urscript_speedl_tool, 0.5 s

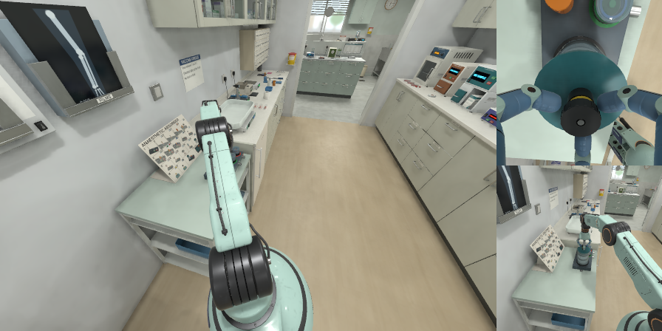R -185 571 797, 0 100 -1, 77 -1 -64, 40, tips 0 -28 132, 24 14 132, -22 18 132. Base. Head -89 41. Camera 775, 0 66 75, 100 0 0

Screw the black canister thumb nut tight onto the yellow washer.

speedl(in_tool([0.003, 0.003, -0.037, 0.00, 0.00, 0.02]), a=5)
rq_move(173)
set_thumb([0.000, -0.006, 0.001])
set_index([0.004, 0.003, 0.002])
set_middle([-0.006, -0.001, 0.000])
set_base([0.000, 0.000, 0.000])
set_head([0.00, 0.00])
